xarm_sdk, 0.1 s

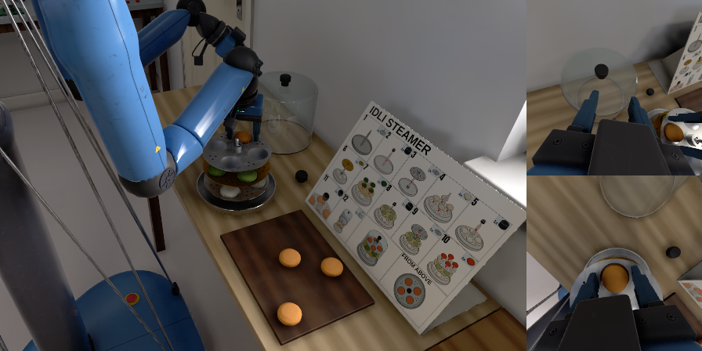R 426 37 142, 15 23 -96, 84 -54 0, 57. L 533 181 238, 66 -38 -65, -50 -87 0, 52. Base. Camera 16 -785 744, 39 68 -63, 88 -47 5
right.set_servo_cartesian([426.0, 36.8, 142.4, 179.9, -16.1, 57.5])
right.set_gripper_position(512)
left.set_servo_cartesian([532.6, 180.7, 237.8, 179.8, -49.6, -29.5])
left.set_gripper_position(470)
base.move(0.0, 0.0, 0.0)

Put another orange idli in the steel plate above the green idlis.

right.set_servo_cartesian([425.2, 35.9, 148.6, 179.9, -16.1, 57.5])
base.move(-0.1, -0.1, 0.0)
